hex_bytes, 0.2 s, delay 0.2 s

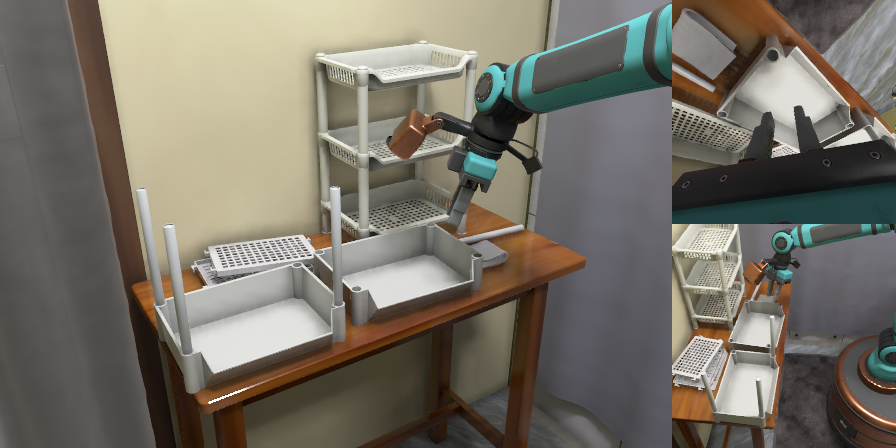R 195 452 1006, -32 95 4, -13 -1 -99, 26. Camera 598, -1 42 91, 100 3 0

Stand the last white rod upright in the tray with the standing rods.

9816AB79E75A6E76D3C33
